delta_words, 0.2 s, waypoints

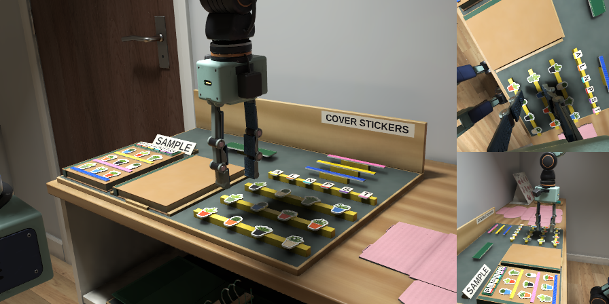R -4 313 808, -1 100 -1, 78 1 63, 49. Camera 400, -2 33 94, 100 6 0

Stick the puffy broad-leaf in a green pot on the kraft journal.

R left 4 down 18 away 16 ccw 7
